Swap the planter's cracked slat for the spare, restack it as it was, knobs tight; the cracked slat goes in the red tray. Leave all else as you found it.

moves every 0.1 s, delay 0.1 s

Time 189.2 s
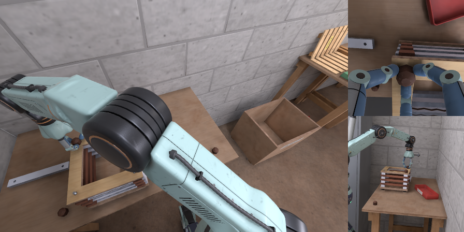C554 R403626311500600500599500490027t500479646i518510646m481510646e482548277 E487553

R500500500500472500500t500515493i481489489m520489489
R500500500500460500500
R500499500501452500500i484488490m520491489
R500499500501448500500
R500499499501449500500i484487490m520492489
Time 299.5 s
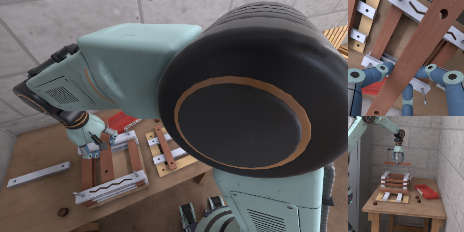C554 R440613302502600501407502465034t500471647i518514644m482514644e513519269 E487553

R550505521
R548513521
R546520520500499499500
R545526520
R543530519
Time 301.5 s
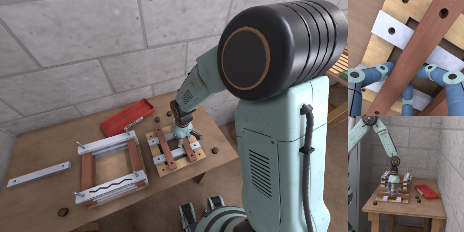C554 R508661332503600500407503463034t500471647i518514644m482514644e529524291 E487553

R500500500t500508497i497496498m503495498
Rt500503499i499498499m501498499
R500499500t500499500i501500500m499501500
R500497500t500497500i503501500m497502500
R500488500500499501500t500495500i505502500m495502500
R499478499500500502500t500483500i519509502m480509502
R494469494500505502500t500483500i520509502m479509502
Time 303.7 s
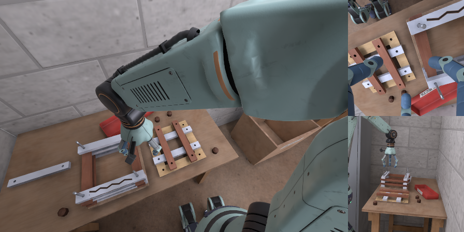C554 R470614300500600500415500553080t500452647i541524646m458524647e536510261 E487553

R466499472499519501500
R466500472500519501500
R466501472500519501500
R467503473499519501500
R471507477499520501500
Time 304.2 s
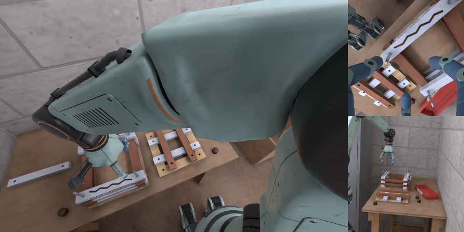C554 R450613284500600500442500581080t500452647i541524646m458524647e524512261 E487553

R476514481499519501500
R486528489499514501500
R496538497500509500500
R501534500
R500524500500501501500
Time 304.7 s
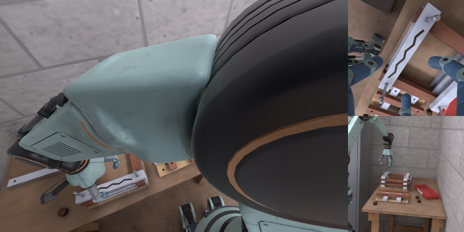C554 R441627277501600500466500594080t500452647i541524646m458524647e513517262 E487553

R500514500
R500507500
hold
R500501500
hold
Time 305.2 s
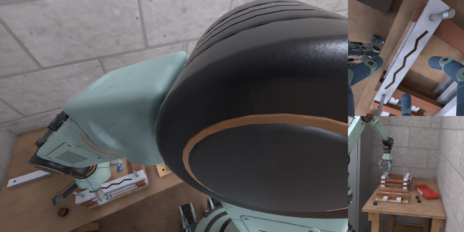C554 R441632277500600500466500594080t500452647i541524646m458524647e511518263 E487553

hold
R500510501t500506500i495497500m505497500
R499521501t500512500i490494500m510494500
R499524500t500512500i490494500m510494500
R500521500t500512500i490494500m510494500
R500512500t500513500i490494500m510494500
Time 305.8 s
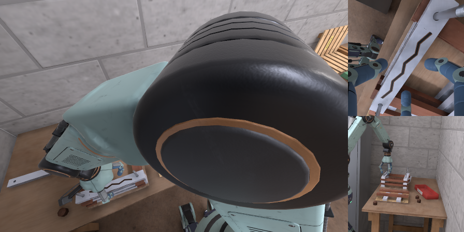C554 R441641277500600500466500594060t500463647i533519647m467519647e506521265 E487553

Rt500508500i490494500m510494500
R500500500t500504499i495497499m505497499
Rt500507497i493495497m507495497
Rt500511495i490493495m509493495
Ri492494496
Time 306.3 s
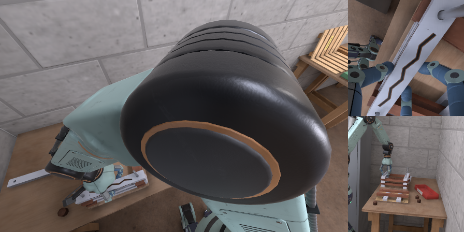C554 R441643277500600500466500594042t500470647i524515646m476515646e505521265 E487553

Rt500512496i493492497m507493497
Ri496492498m505492498
Rt500511497m504492498
hold
R500499500i497491498m503491498
R500497500498499499500
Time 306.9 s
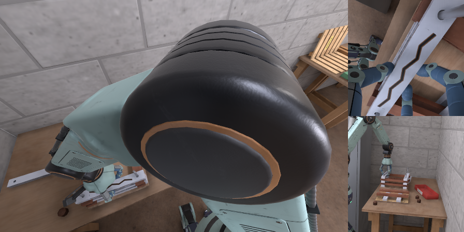C554 R441643277500600500466500594037t500471647i520514645m480514645e506521265 E487553

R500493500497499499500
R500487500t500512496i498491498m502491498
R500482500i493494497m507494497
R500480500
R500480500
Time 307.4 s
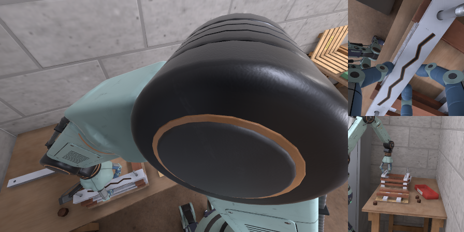C554 R441637277500600497465503594035t500470647i518514645m481514645e509519264 E487553

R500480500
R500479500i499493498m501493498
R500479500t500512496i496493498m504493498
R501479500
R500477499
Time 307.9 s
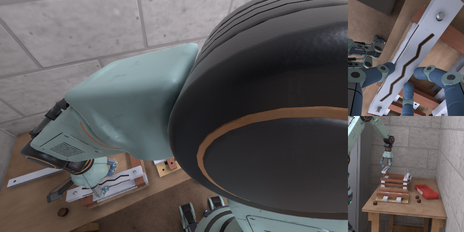C554 R441627277500600498465502594031t500472647i515514644m484514644e513517263 E487553

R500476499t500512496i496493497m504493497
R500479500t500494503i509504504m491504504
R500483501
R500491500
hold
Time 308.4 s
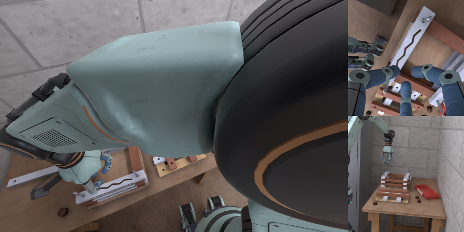C554 R441615277500600497465503594026t500478645i518510645m482510645e518514261 E487553

hold
R500503500t500495500i504502500m496502500
R500507500t500483500i514508500m486508500
R500512500t500477500i520511500m481511500
R500515500501500500500
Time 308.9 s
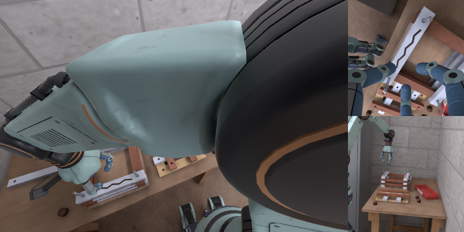C554 R441616277501600497465503594043t500470647i525514647m475514647e518515261 E487553

R500518500m490506500
R500520499501500501500
R500520499
R500518500501500500500
R500515500
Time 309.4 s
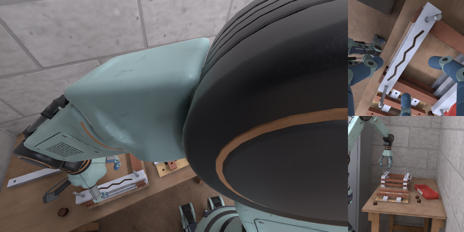C554 R441627277500600499465501594080t500452646i541524647m459524647e513517263 E487553

R500512500
R501509500
R500505500
R500503500
R500502500
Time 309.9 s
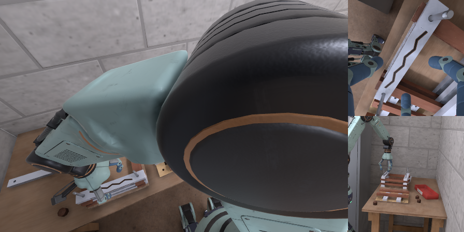C554 R441632277500600499465501594080t500452646i542524647m459524647e511518263 E487553

hold
hold
hold
R500506500t500512500i490494500m510494500
R500512500501500500500
R499517500t500512500i489494500m510494500
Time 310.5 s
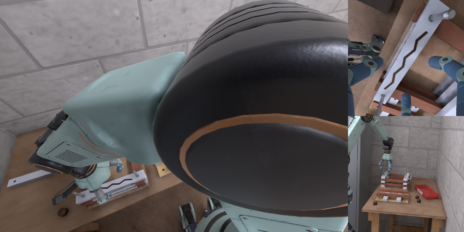C554 R441633277500600499465501594077t500454647i540523647m460523647e510518263 E487553

R500519500t500512500i489494500m511494500
R500518500t500512500i489494500m511494500
R500514500t500502499i496498499m504498499
R500507500t500505498i493495497m508495497
Rt500509496i491493495m509493495
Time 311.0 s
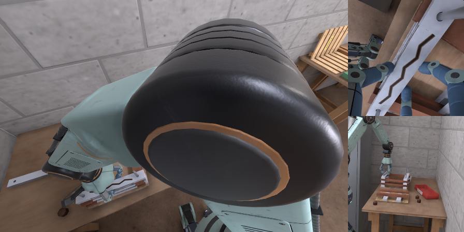C554 R441642277500600500465500594043t500470647i525516647m475516647e506521265 E487553

Rt500511497i491492496m509492496
R500500500t500511497
Ri495493498m504493498
Ri496492498
Ri497492498m503492498
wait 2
R499497500499501500500
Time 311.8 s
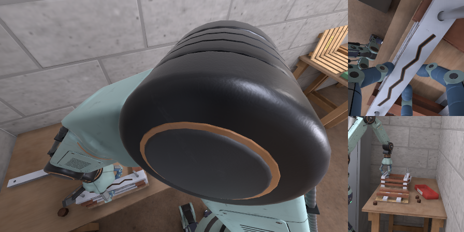C554 R441643277500600500465500594037t500471646i520514645m479514645e505521265 E487553

R499493500498501500500i498491498m502491498
R499487500498500499500
R500482500
R500480500
R500479500i499492499m501492499
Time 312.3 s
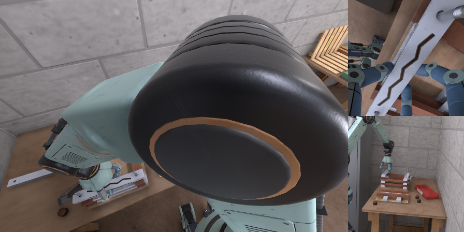C554 R441638277501600498465502594037t500470647i521513645m479513645e508520264 E487553

R500479500
R501480500
R500480500
R500479499
R500477499
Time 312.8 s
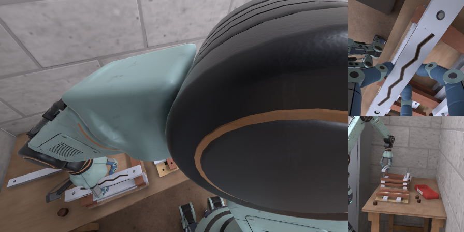C554 R441626277501600498465502594037t500470647i521513645m479513645e513517263 E487553

R500476500
R500479500
R500483500
R500489500
R500494500
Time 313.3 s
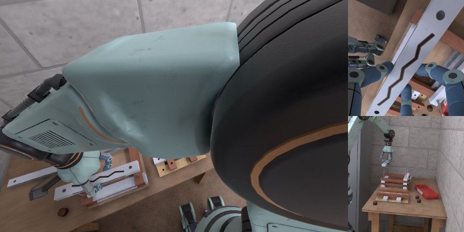C554 R441615277501600498465502594037t500470647i521513645m479513645e518515261 E487553

hold
R500499501
hold
Rt500512495i499492498m500492498
B500501499
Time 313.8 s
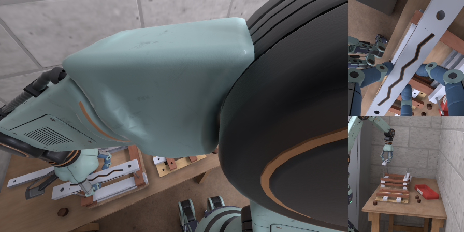C554 R441613277501600498465502594037t500470647i521513645m479513645e518514261 E487553

B502505492
B505512478
B508520464
B510526454
B510529450
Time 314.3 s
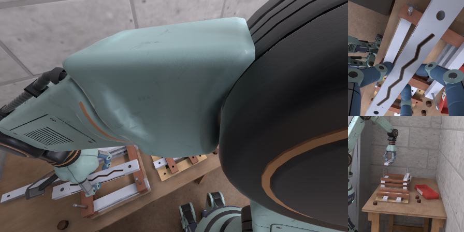C554 R441613277501600498465502594037t500469646i521513645m479512645e518514261 E487553

B510527453
B508522461
B505514474
B502506489
B503505495
